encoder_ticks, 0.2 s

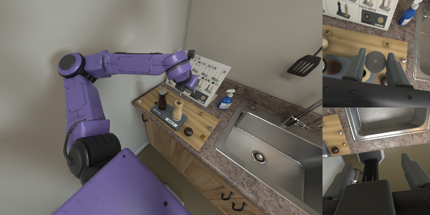R joints 142 0 18 26 59 -160 80, 552 -199 487, 0 0 -100, 0 -100 0, 94. L joints 136 64 66 127 56 87 38, 509 220 282, 65 -1 -76, -1 -100 0, 40. Torso joints 804. Base. Head 41 49. Camera 109 51 603, 50 43 -75, 66 -75 0
3665,2046,2250,2340,2719,223,2954,94,3600,2778,2801,3493,2681,3039,2477,40,804,0,0,2048,2515,2602

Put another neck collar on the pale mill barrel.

3661,2045,2251,2333,2725,215,2960,94,3639,2871,2787,3551,2678,3072,2413,1,804,0,0,2048,2515,2601
